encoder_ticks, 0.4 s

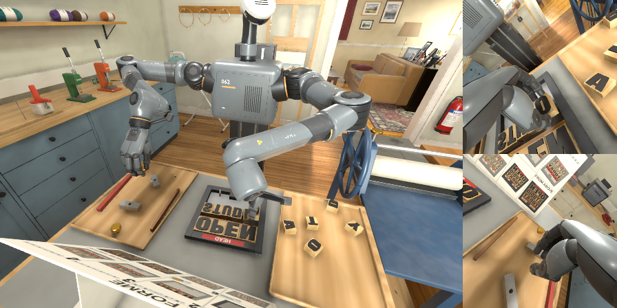R joints 37 93 -47 139 51 -59 66, 505 -232 112, -1 -1 -100, 100 9 -1, 18, tips 17 29 124, 25 64 124, 6 64 124, -13 40 67. L joints 81 49 -80 86 123 -102 -123, 510 149 60, -1 0 -100, 100 8 -1, 37, tips 17 -20 123, 26 -73 125, 6 -74 124, -13 -42 57. Torso joints 646. Base. Camera 945 201 538, -80 -23 -55, -29 96 2
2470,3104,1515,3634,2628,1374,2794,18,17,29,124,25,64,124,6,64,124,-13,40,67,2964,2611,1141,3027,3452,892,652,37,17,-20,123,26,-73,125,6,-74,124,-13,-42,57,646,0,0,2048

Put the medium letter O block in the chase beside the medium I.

2470,3104,1516,3634,2628,1374,2794,18,17,30,124,25,64,124,6,64,124,-13,40,67,2961,2616,1140,3037,3443,904,657,22,18,-32,121,25,-66,124,6,-67,122,-13,-42,57,646,0,0,2048
